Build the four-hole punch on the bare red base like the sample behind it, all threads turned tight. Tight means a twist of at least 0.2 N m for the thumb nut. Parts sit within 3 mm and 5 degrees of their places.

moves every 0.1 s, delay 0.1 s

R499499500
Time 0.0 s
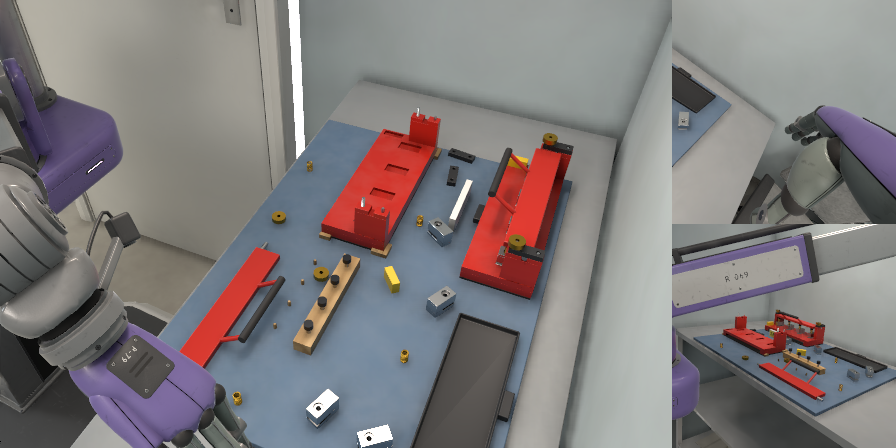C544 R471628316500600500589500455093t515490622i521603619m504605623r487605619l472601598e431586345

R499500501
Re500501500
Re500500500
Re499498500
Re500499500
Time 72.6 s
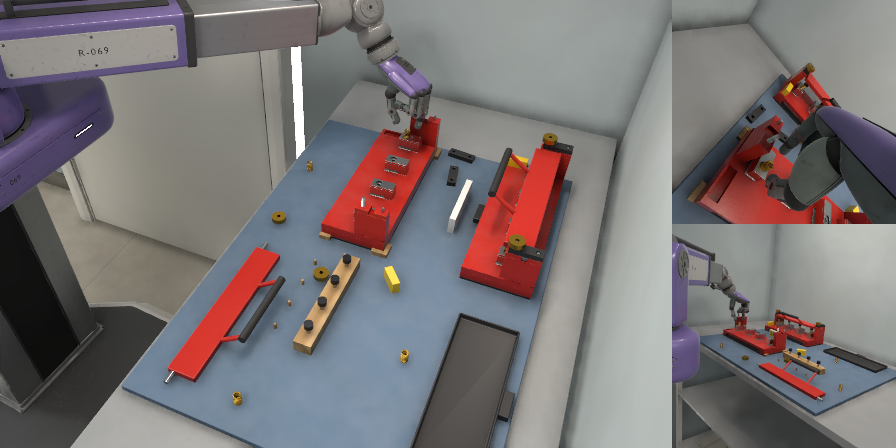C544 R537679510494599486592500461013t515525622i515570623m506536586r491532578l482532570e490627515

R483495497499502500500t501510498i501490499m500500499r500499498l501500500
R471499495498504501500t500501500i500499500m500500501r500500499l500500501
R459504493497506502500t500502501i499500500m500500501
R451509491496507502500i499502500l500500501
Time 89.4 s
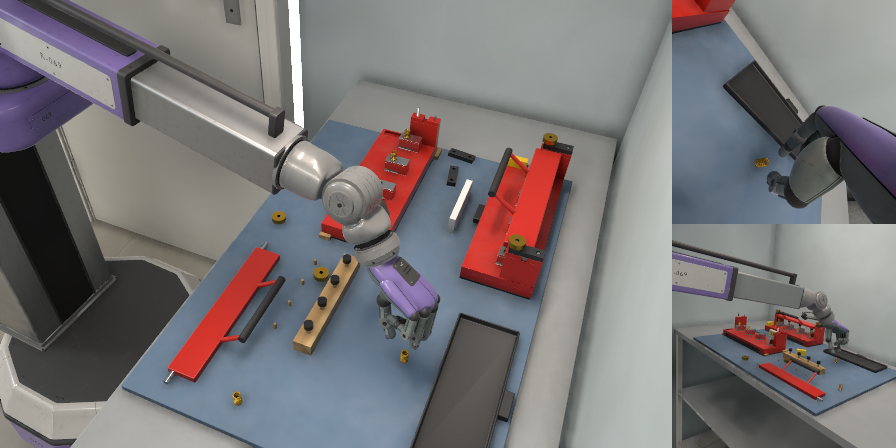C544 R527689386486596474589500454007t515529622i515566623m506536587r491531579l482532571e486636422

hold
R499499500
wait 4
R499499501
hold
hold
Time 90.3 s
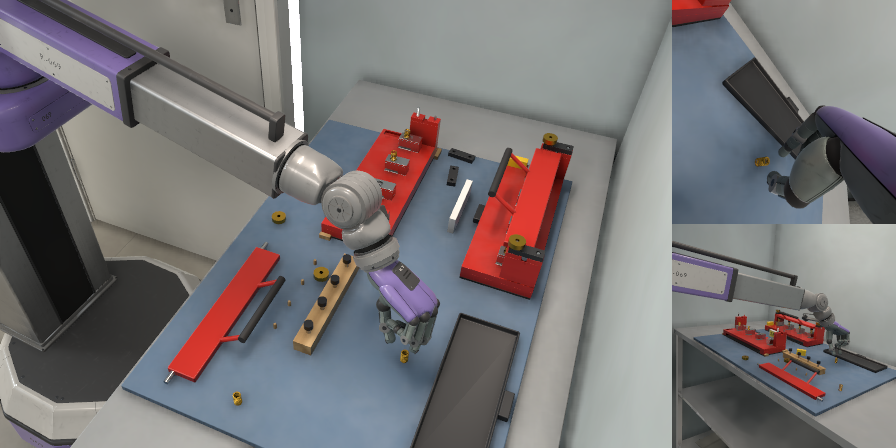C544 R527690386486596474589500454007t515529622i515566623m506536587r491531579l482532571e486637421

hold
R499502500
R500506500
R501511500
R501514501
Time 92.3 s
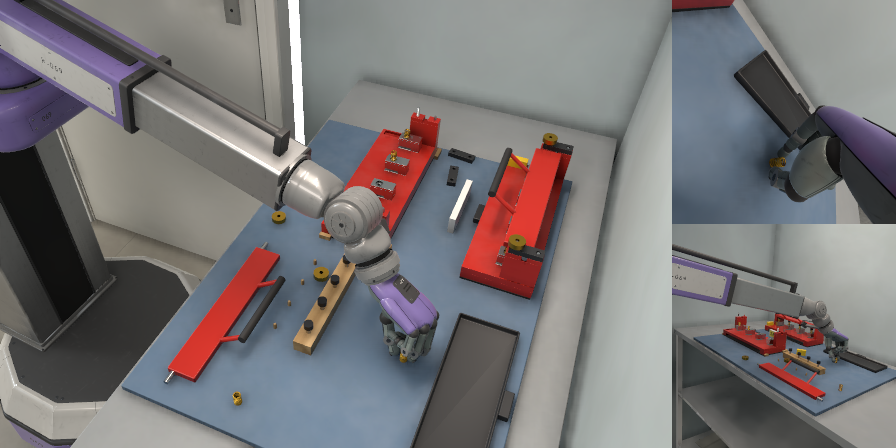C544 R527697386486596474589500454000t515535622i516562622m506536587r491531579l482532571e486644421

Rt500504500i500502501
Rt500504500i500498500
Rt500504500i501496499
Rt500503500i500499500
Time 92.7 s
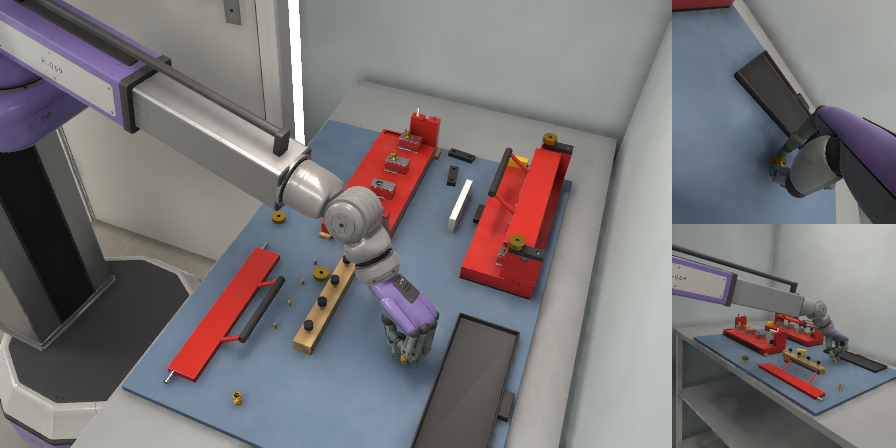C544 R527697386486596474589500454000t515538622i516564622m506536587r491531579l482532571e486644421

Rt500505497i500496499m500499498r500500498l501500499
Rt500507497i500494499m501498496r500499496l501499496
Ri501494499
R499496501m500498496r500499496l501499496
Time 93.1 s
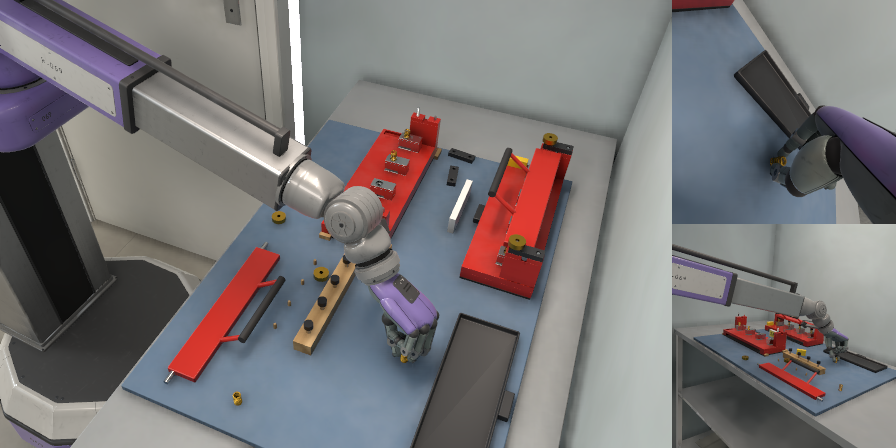C544 R527697386486596474589500454000t515539622i516562622m506536586r491531577l482532569e486644421

R499493503m500498496r500499496l501499496
R498486510500499500500m500498496r500499496
R497479520m500498496r500499496l501500497
R497472533m500498496r500499496
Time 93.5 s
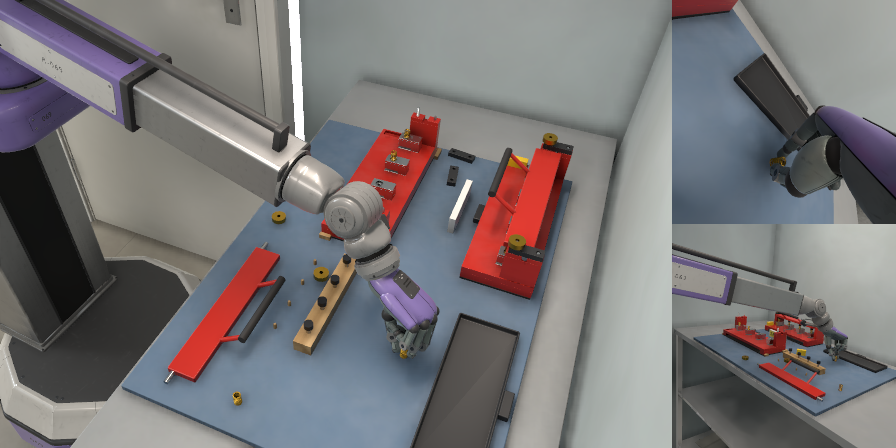C544 R527695387487596474589500454000t515539622i516561622m506535583r492530572l483531564e486641422

R497470542500499500500
R496470546t501507497m501499496r500500497
R496469548
R496469548501499500500m500499496l501500500
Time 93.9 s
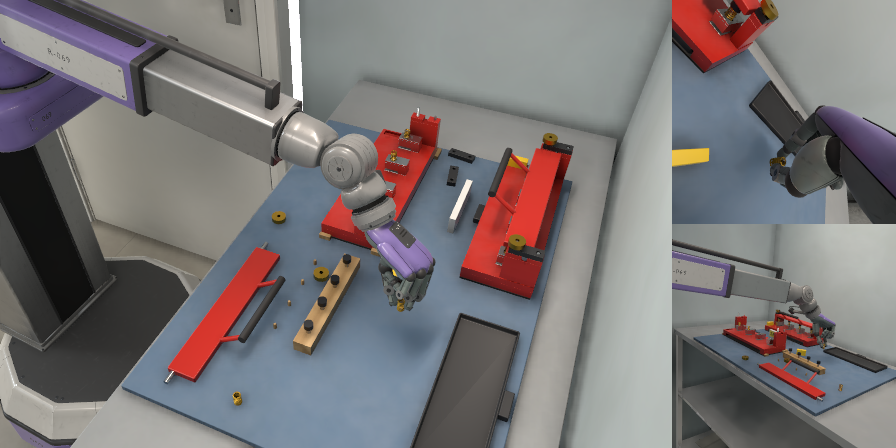C544 R526684403487596473589500455000t515539622i516561622m506534581r492529569l483531562e483632436

R496469548
R495472549500499500500m500499496r500500498
R496477550500499500500
R496485552
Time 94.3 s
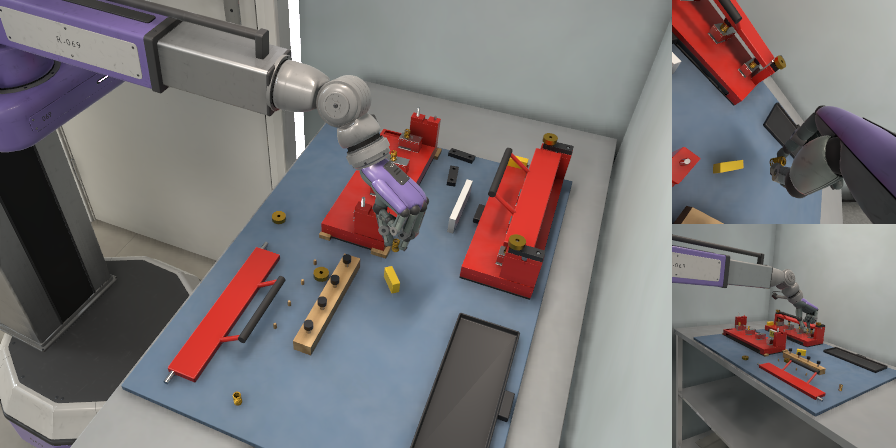C544 R524672423488596473590499456000t516539622i516561622m506533577r492529569l483531561e480621454

R496492552501499500500
R495499554501498500500
R495505553
R496511552
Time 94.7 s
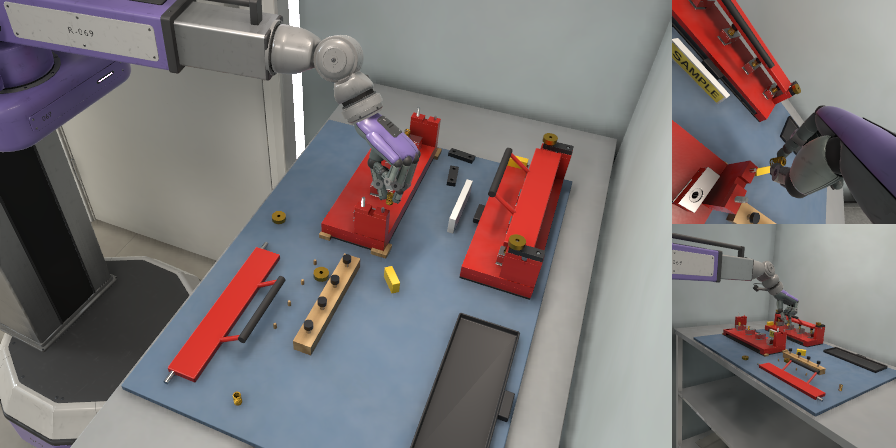C544 R523668445488596473591499458000t516539622i516561622m507533575r492529569l483531561e477618472

R496517550500499500500
R496522546
R496524541501499500500
R497520530
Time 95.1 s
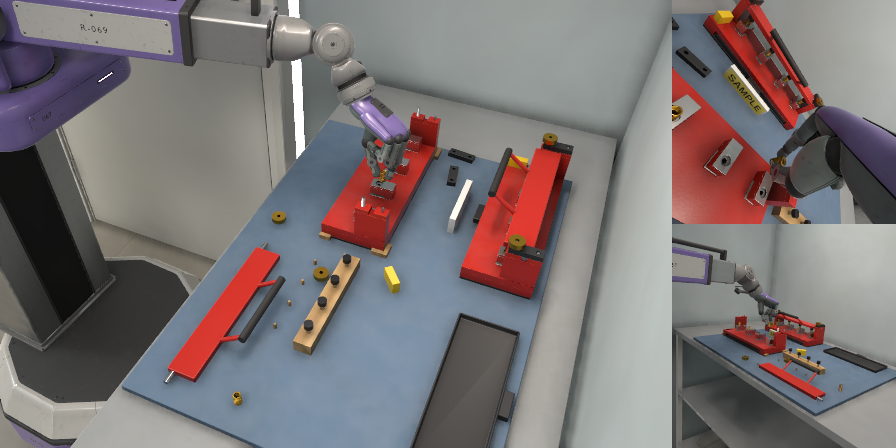C544 R521675465489596473591499459000t516539622i516561622m507533575r492529569l483531561e475624489

R498514517
R499507506
hold
R499500500
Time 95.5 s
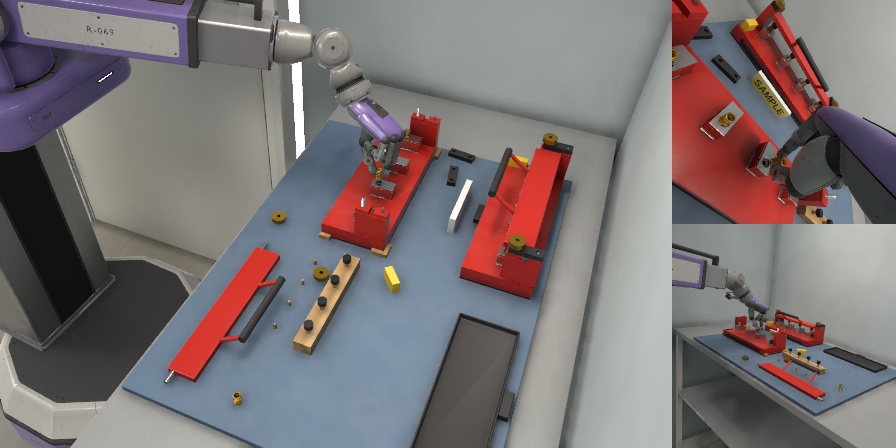C544 R521681474489596473591499460000t516539622i516561622m507533575r492529569l483531561e474629496

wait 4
R499499499
hold
hold
hold
R499500498505500497500
R499501496510500495500
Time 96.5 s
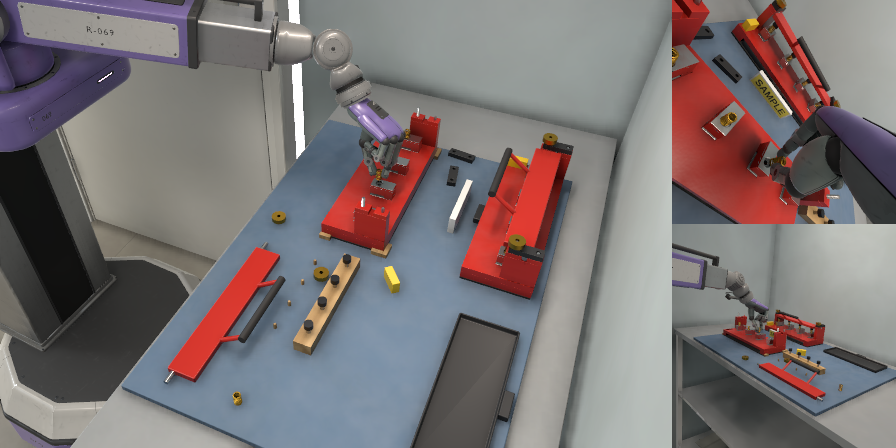C544 R521682474489596474591500460000t516539622i516561622m507533575r492529569l483531561e474629496

R498502495513500494500
R498502496512500494500
R498502497508500496500
R499501499
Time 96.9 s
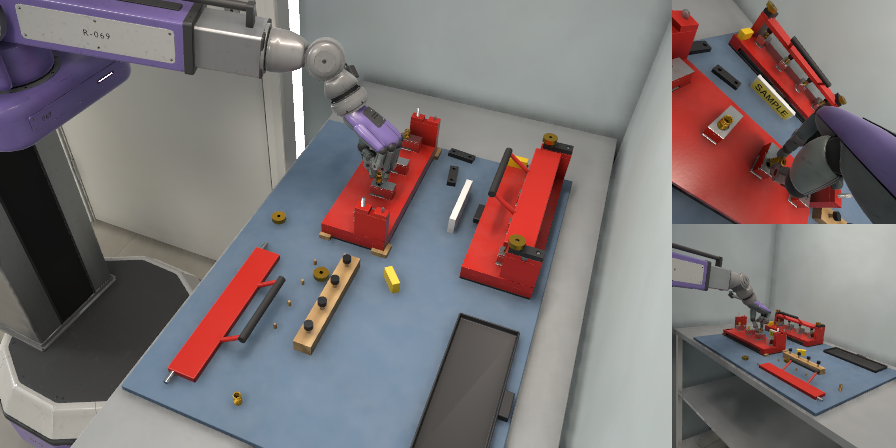C544 R521683473496599489591499459000t516539622i516561622m507533575r492529569l483531561e471629489

R500501500
R499501499
R498501498
R498500498499500500500
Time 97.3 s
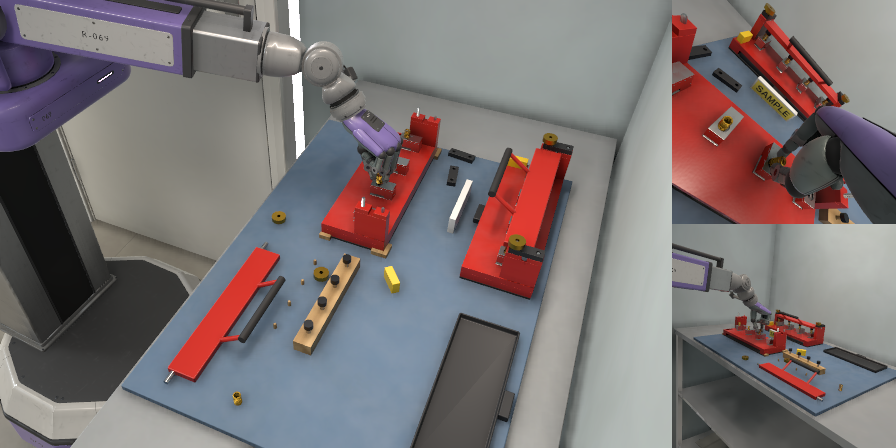C544 R521684473497600491591499460000t516539622i516561622m507533575r492529569l483531561e471630488

R499501500493500503500
R501502503487500506500
R502502505487500506500
R501501503490500504500
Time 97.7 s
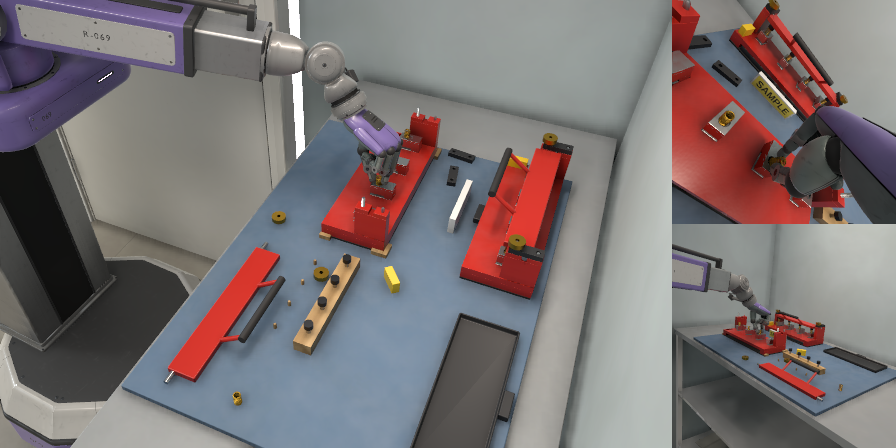C544 R521685473494599485591499460000t516539622i516561622m507533575r492529569l483531561e472631492

hold
R499499500
hold
hold
hold
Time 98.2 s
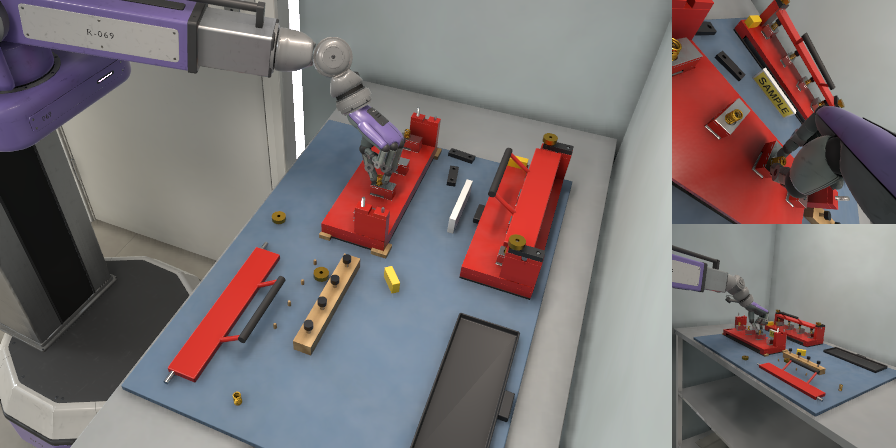C544 R521685474490596474592499460000t515539622i516561622m507533575r492529569l483531561e475632496

R499499499500499500500t500503499i500498499r500500499
Rt501500500i500499500r500500499
Rt500499500i501500500r499500500
Rt500499500i500501500r499500500
Rt500499500r500500499
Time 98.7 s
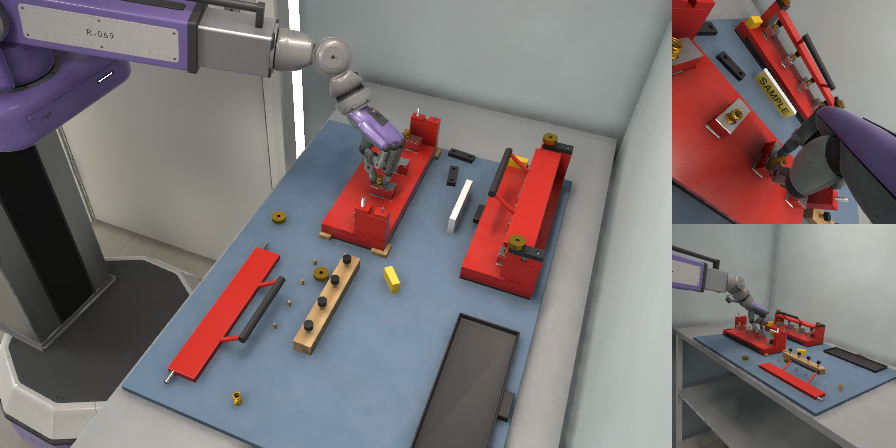C544 R521685474490596474592499461000t516538622i516563622m507533575r492529569l483531561e474632495

R499498500t500499500i499501500r500500499
R499493500t500495500i499504501m500500501r501500500l500500501
R499488500500501500500t500489500i500507501m500501503r500501503l500500502
R499485499t500489500i500507500
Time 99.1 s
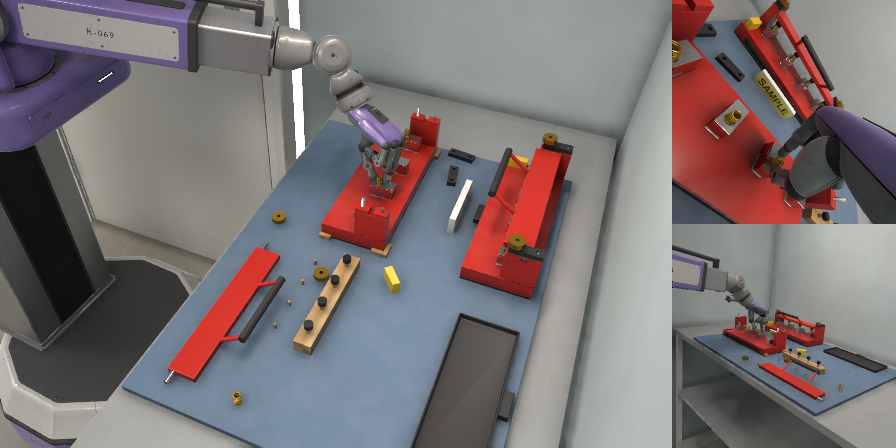C544 R521684474490596474592499460000t515535622i515566623m507533576r492529569l483531561e474631496

R499485499i500504500m500501503r499501503l500500505
R499490499i500501500m500501503r499501503l500500505
Rm500501503r499501503
Rm500501503r500501503
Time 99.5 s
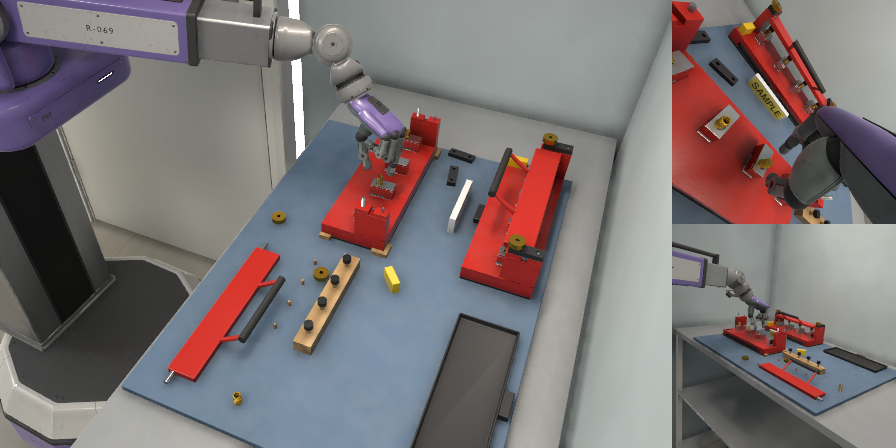C544 R521679474489596474592499460011t515526622i516570623m507534579r492530574l483530565e474627496

Rm500501503l500501503
Rm500501503r500500502
R498497499t500503500i500496500m499502505l500502503
R498493497t501509498i501489499m499501503r500499500l500501501
R494486490t500501500i500498500m500501503r500500501l500501502
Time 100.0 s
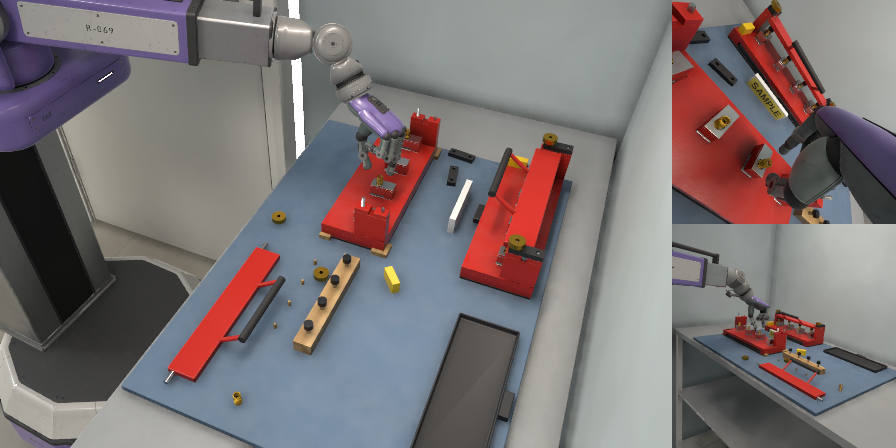C544 R521679474489596474592499460010t515527622i516568623m506536585r491531578l482532569e474627496

R489479479500499500500t500503499i500496499m500500501r499500500
R482475468t499498501i499503500r499500500
R478474460r500500499
R475479453500499500500
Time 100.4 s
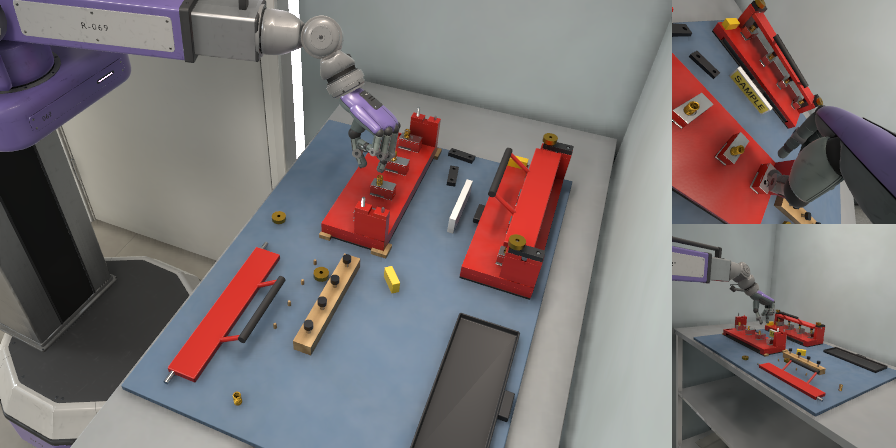C544 R516670464490596474592499461005t515530621i516565622m506536587r491531579l482532570e470621489

R473486450
R472493449
R471497447499499500500
R472499446
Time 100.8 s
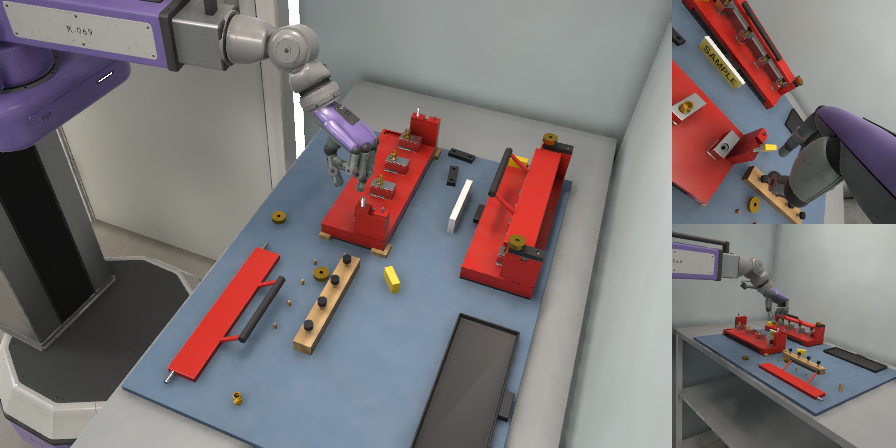C544 R506665444490596474592499462007t515529622i515566622m506536587r491531578l482532570e461616473

R471499446
R471499446
R471499447500499501500
R472500447
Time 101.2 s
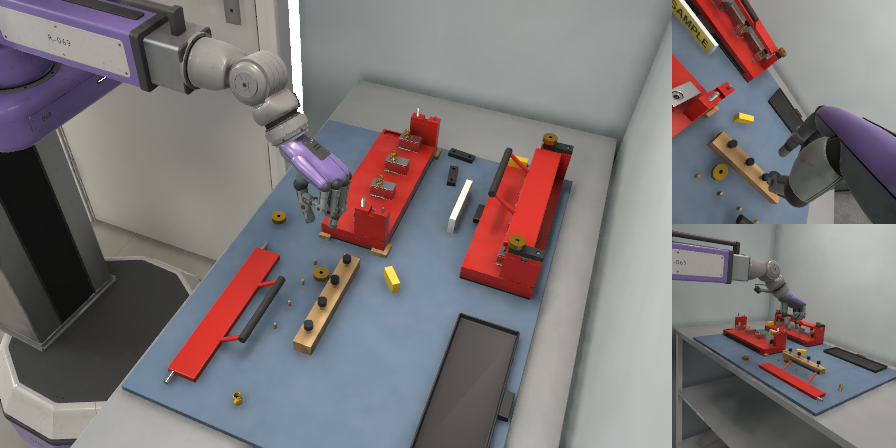C544 R495665422490596473593499463007t515529622i515566622m506536587r491531578l482532570e451616456

R472502448499499500500
R473508450499499500500
R474515452
R475522453
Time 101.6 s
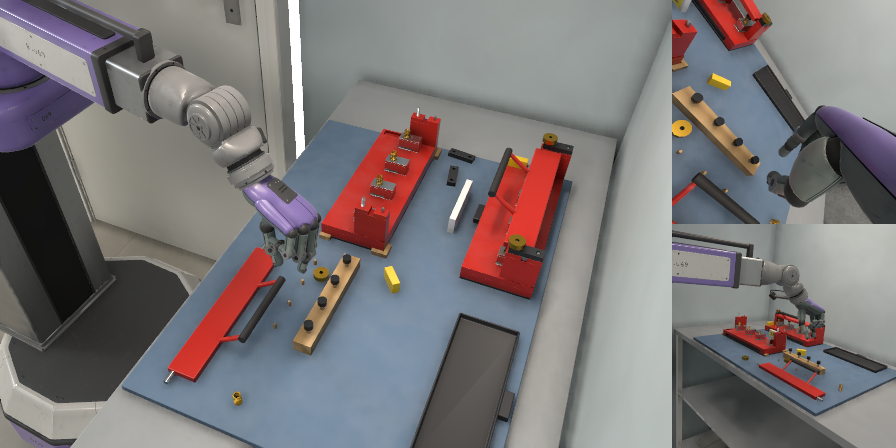C544 R484668401490596473594500465007t515529622i515566622m506536587r491531578l482532570e442617438

R475525454499499500500
R475527455
R476527456
R477527458
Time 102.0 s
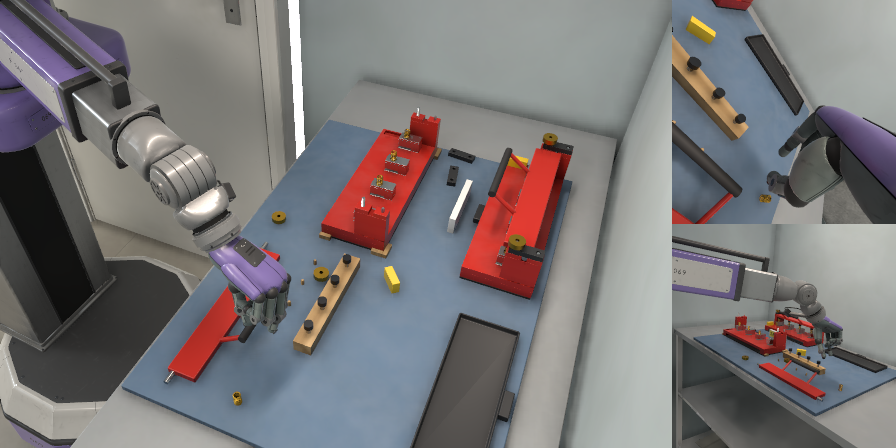C544 R474679382490596473594500466007t515529622i515566622m506536587r491531578l482532570e435625421

R480526462500499500500
R485521471
R490515483
R495507493
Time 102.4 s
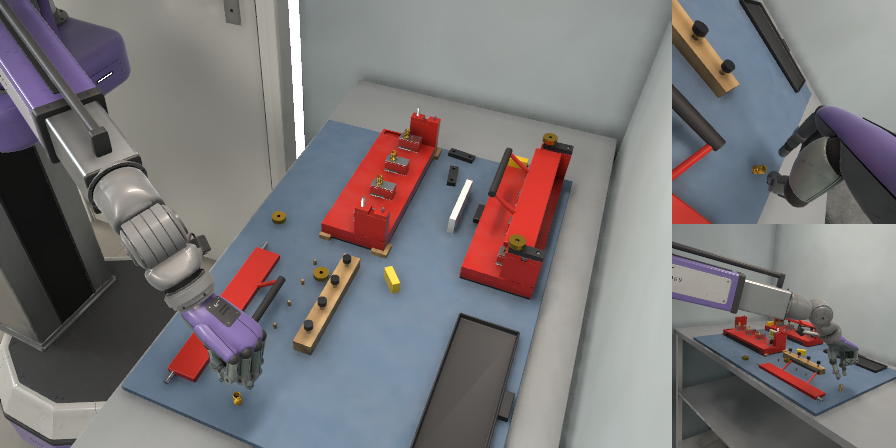C544 R467689367491596473594500467007t515529622i515566622m506536587r491531578l482532570e429635407

hold
hold
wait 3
R500500501
hold
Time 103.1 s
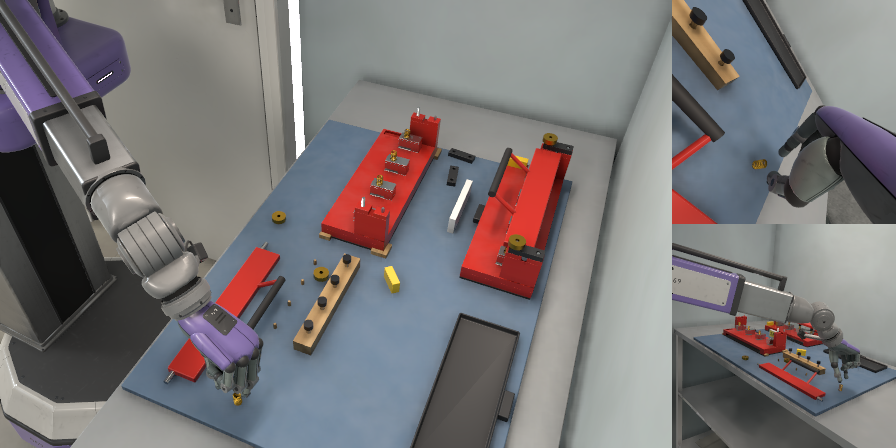C544 R466690366491596473594500466007t515529622i515566622m506536587r491531578l482532570e428636405

hold
hold
R499503502
R499507503
R499512503
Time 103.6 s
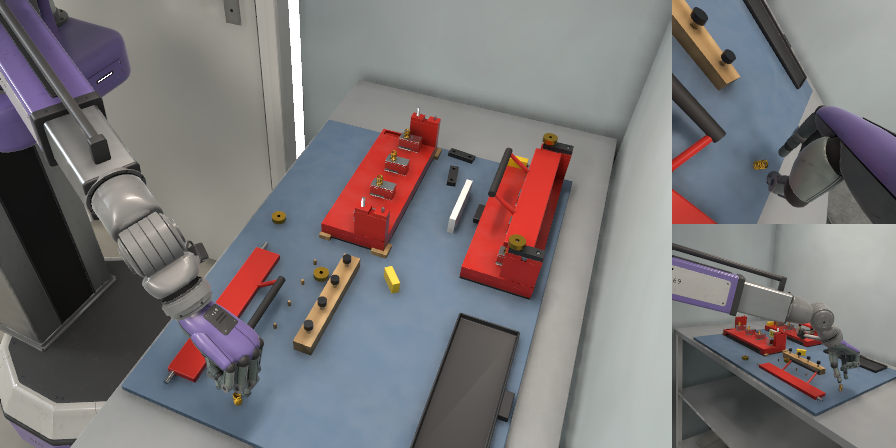C544 R466691367491596473594500466007t515529622i515566622m506536587r491531578l482532570e428637406

R499515502
R499514502
R499509501
R499504501
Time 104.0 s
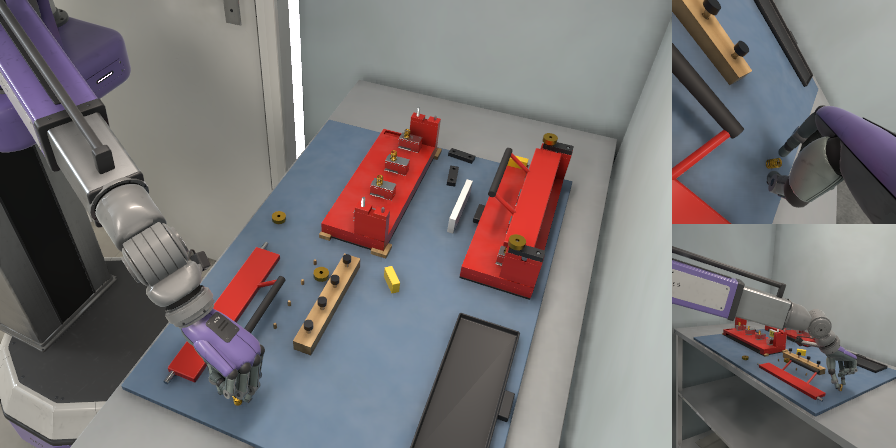C544 R466696368491596473594500467007t515529622i515566622m506536587r491531578l482532570e428642407

hold
hold
hold
Rt500504500i500501500
R500499500500499500500t500505500i500499500
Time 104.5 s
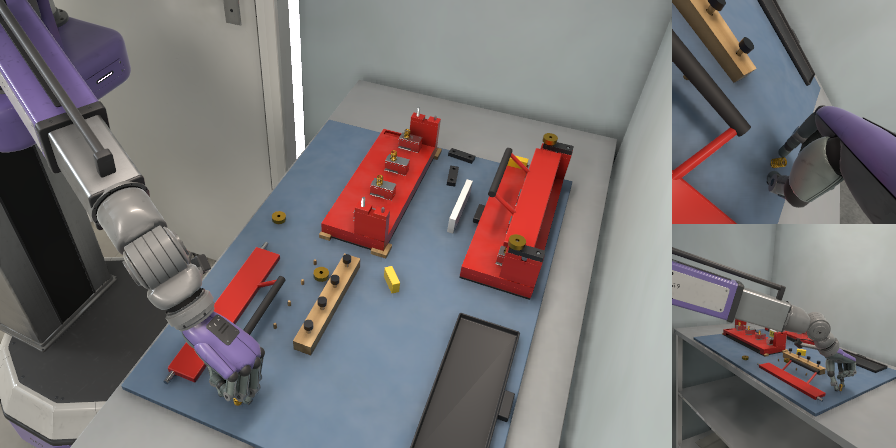C544 R466697368491596473594500466007t515529622i515566622m506536587r491531578l482532570e428643407

Rt500505500i500499500
R499499500500500500500t500505500
Rt500504500
Rt500504500i500499500
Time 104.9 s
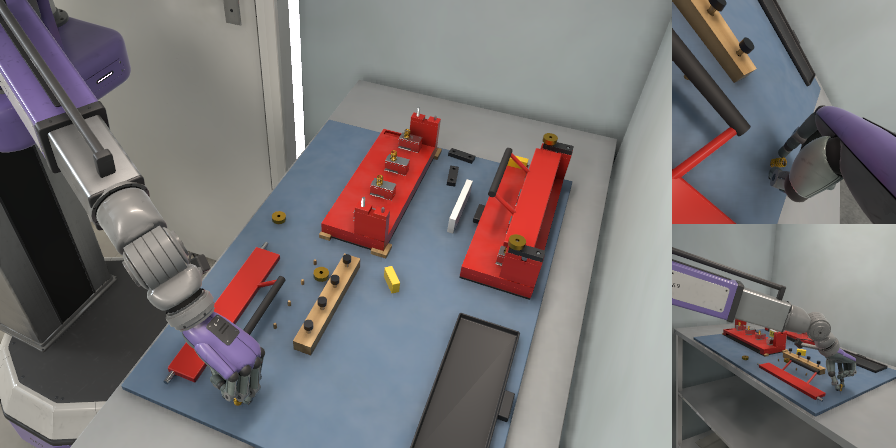C544 R466697368491596473594500467001t515534622i515565622m506536587r491531578l482532570e428643406

Rt500504500
Rt500504500
Rt500504500i500499500
Rt499504500i500498500
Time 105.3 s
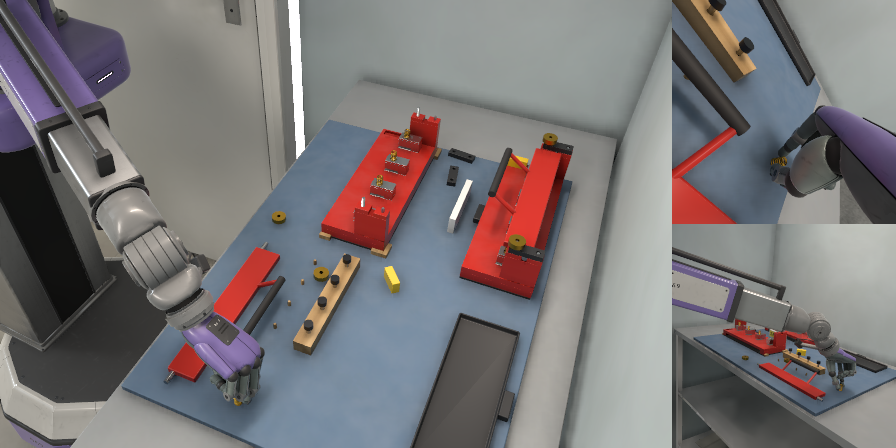C544 R466697368491596473594500467000t515539622i515565623m506536587r491531578l482532570e428643407

Rt499505500
Rt500500499i500499500
Rt500506497i500496499m500499498r500500498l501500499
Rm500498496r500499496l501500497
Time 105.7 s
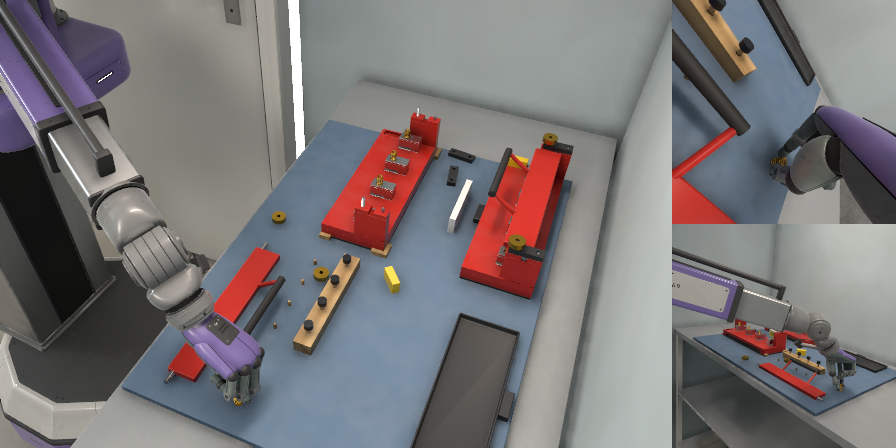C544 R466697368491596473594500467000t515539623i515564622m506537587r491531578l482532570e428642407

Rm500498496l501499497
R500497501m501498496r500499496l501499497
R501493502m501498496r500499496l501500497
R505486509t499500501i499506501m500500502r500501503l500501504
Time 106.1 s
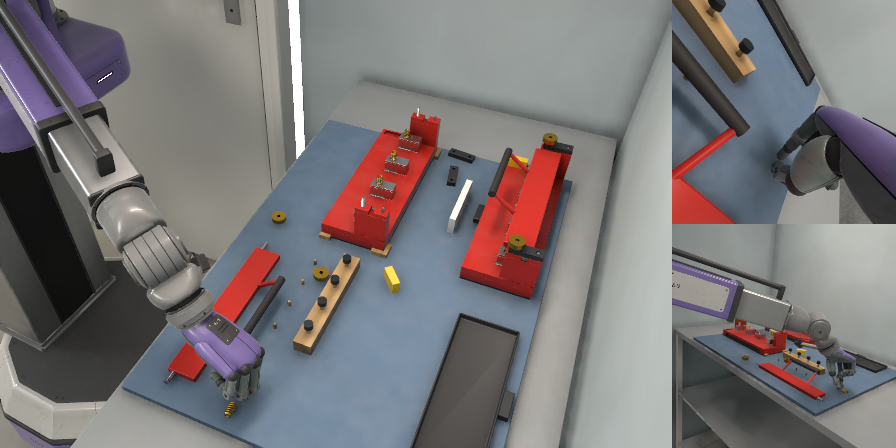C544 R466697368491596473594500467000t516542621i516560622m506536585r491531575l482531567e428642407

R510479520t499502501i499504501
R515473531
R520469539500501500500
R522468542i501497500
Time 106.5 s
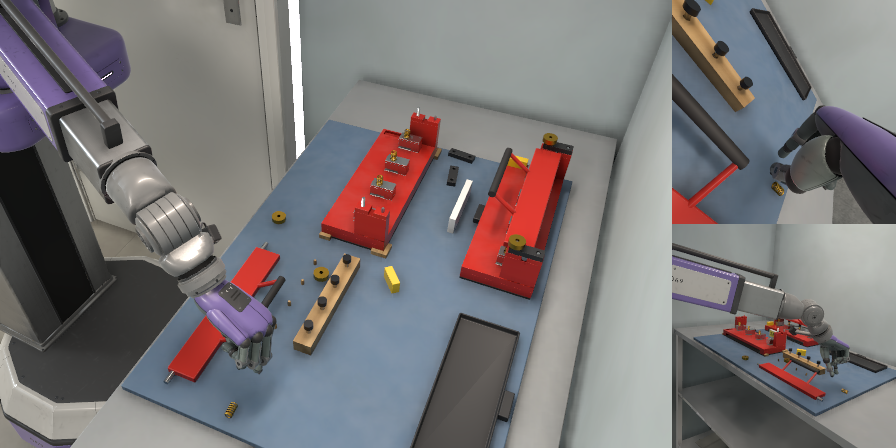C544 R471688377491596472594500467000t515540623i515564623m506537586r492532578l482532570e431636413

R523469542500501500500i501495500
R515480528
Ri500495499
Ri500495499
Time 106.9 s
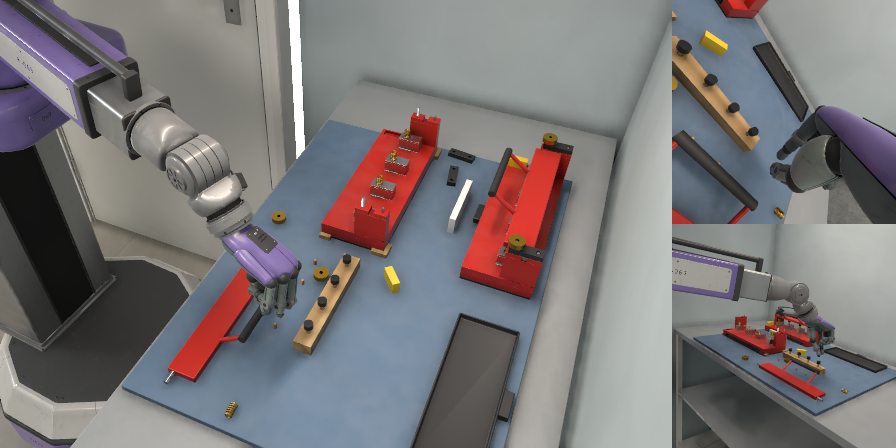C544 R478678391490596472594500465000t515541623i516560622m506537586r492532578l482532570e437626427

R499499500500500500500
Rt500501499i500502500
Rt499488502i499517502
Rt500475503i499529502
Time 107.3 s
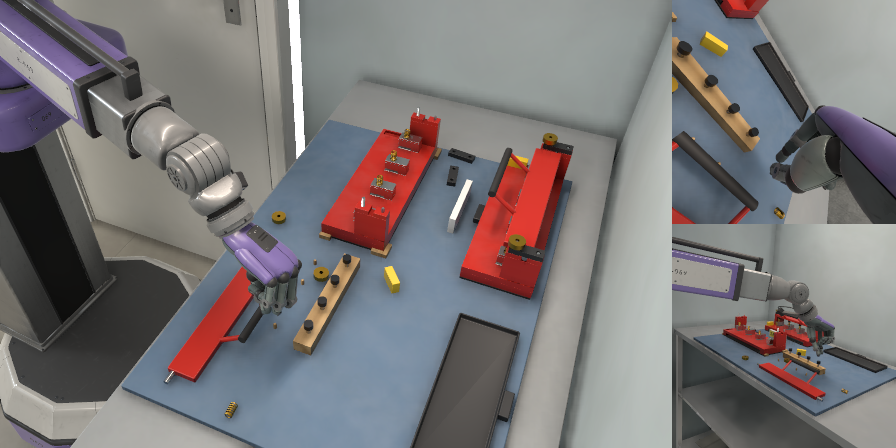C544 R478678391490596472594500465000t515540623i517558621m506537586r492532578l482532570e437626428

Rt498458500i499536499
Rt501465498i500531496
Rt500474496
Ri500509497
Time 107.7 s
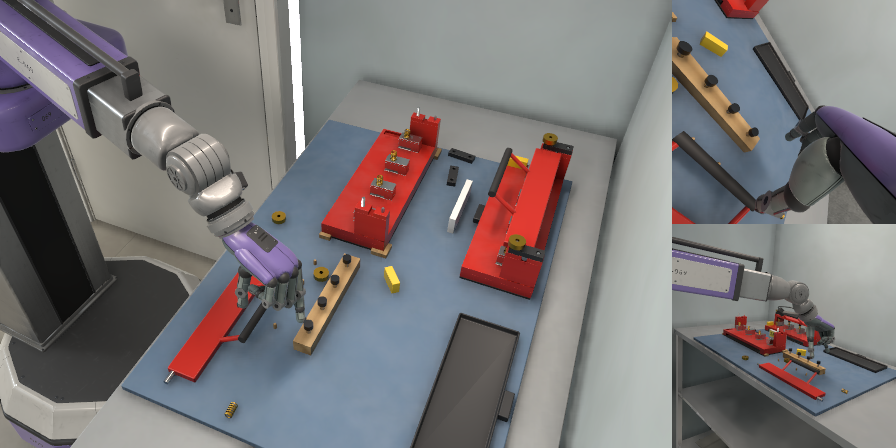C544 R478678391490596472594500465047t515503625i515594621m506536587r491532578l482532570e437626428

hold
Ri500499500
R499497500t500503500i500495502
R499492500t500507500i500493502
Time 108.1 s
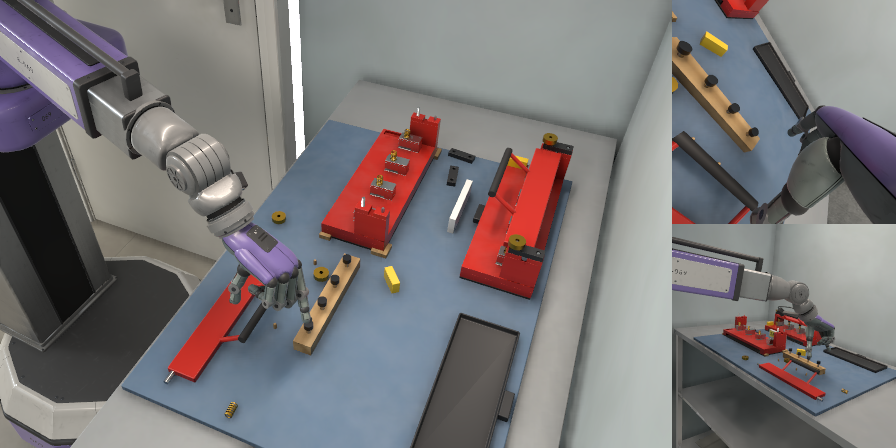C544 R478678391490596472594500465063t515490622i516602619m506536587r491532578l482532570e437626428

R500485500t500510500i499492502
R500478500t500510500i499492502
R499473500t500509496i500491496
R499470500t500511489i500490491
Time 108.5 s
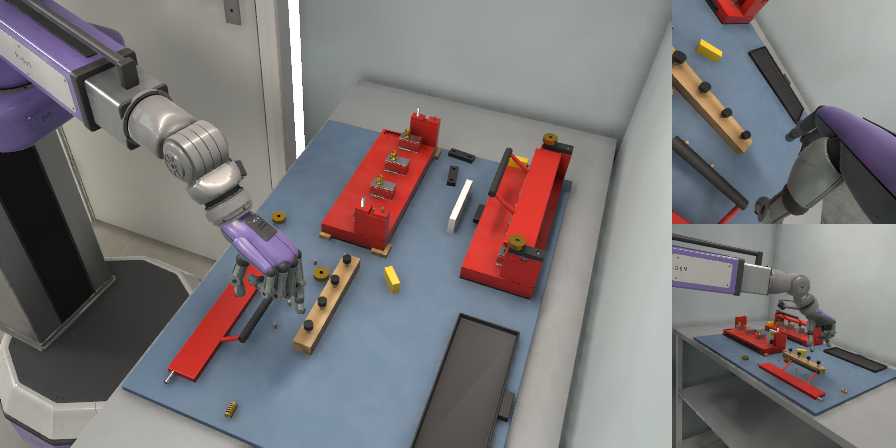C544 R478671391490596472594500465047t515502622i515592622m506536587r491532578l482532570e437622428

R499470500t500509488i501490486
R499470500t500508489i501491487
R499469500t501508493i502491492
R499469500t502509494i502490496
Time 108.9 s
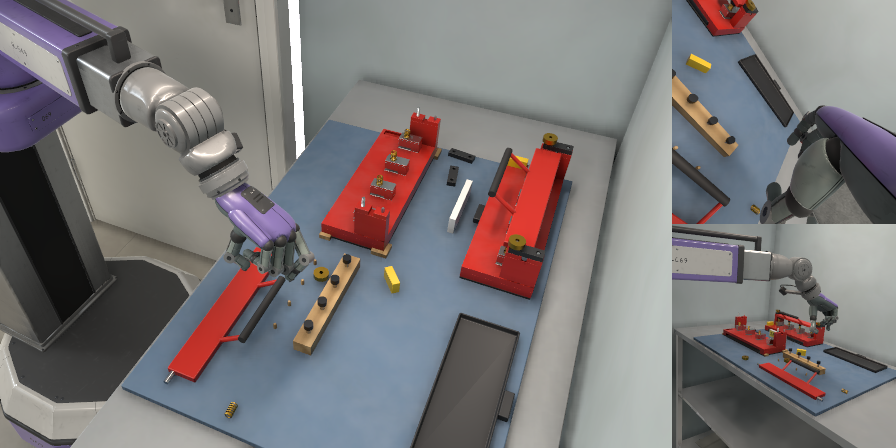C544 R478660391490596472594500465030t515513610i516580609m506536587r492532578l482532570e437612428

R499470500t501510496i501491499
R500470499t501510498i500495500
R500470499t500504499i500495500
R499470500t501502500
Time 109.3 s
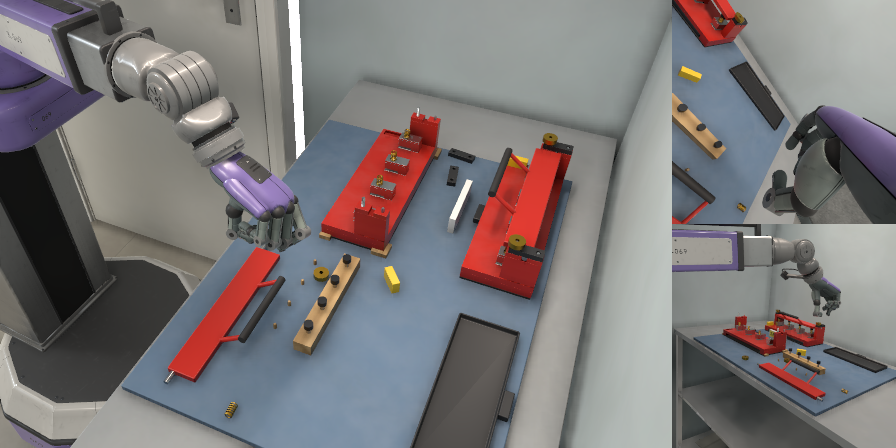C544 R478647391490596472594500465012t517526604i517570605m506536586r492532578l482532570e437602428

R496473496503500499500
R492477489508500497500t500502500i500499500
R486485477515500494500t500501499i501497499
R480493467522500492500t500499500i500499500
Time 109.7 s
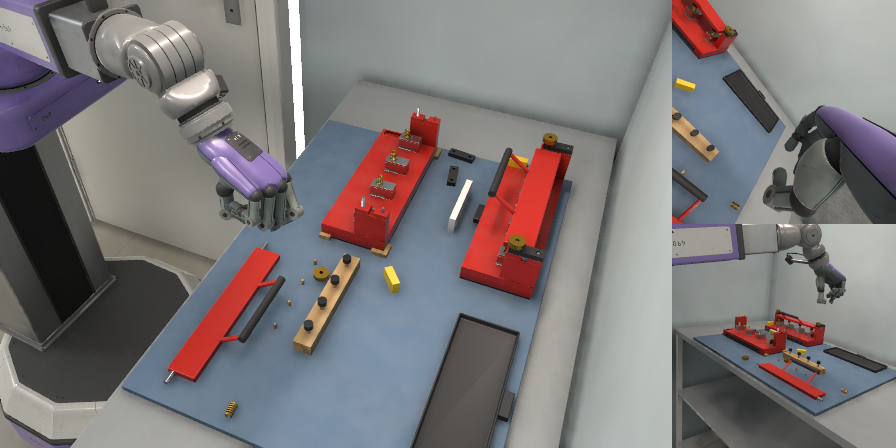C544 R477636388492598479594500466009t517527604i518567605m506536586r491532578l482532570e436592424

R477504464524500491500t500501500
R478516466523500491500i500501500
R482531473519500492500t500502500i500501500
R487544479514500494500
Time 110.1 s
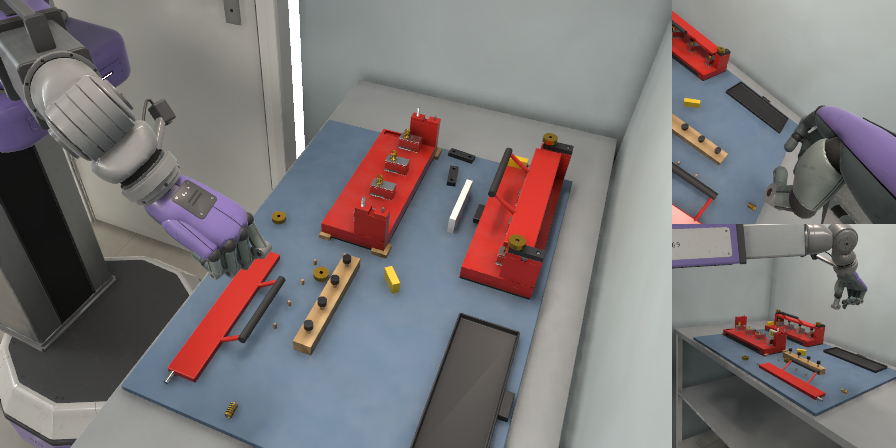C544 R469640376504599512594500466007t517528604i518566605m506536586r492532578l482532570e426593399

R490552485511500496500
R491554487510500497500
R490555486510500497500
R491555486509500496500
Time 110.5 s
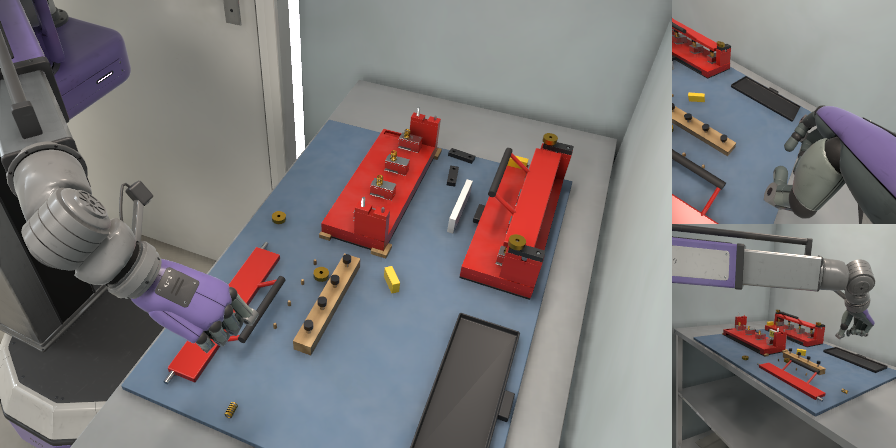C544 R465661370510595528594500466007t517529604i518566605m506536586r492532578l482532570e421612385

R491555486509500496500
R491555486509500497500
R491551488509500497500
R492547489508501497500
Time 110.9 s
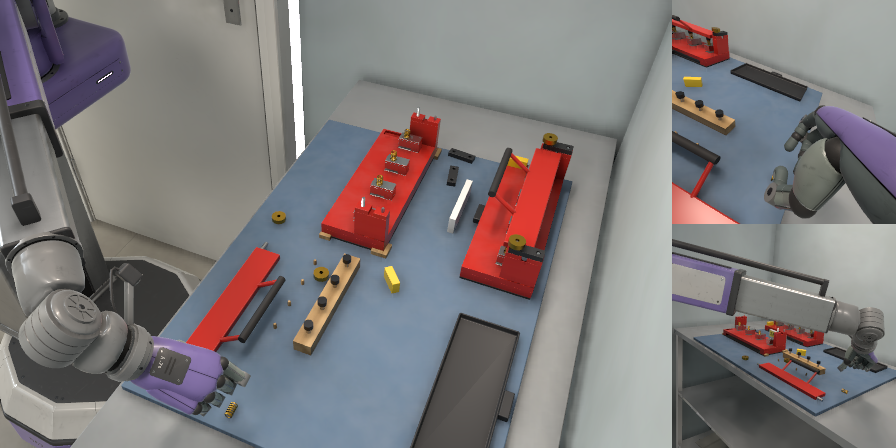C544 R462684364515590541594500466007t517529604i518566605m506536586r492532578l482532570e417634374

R494535493505501498500
R497521497502500499500
R498510499
hold
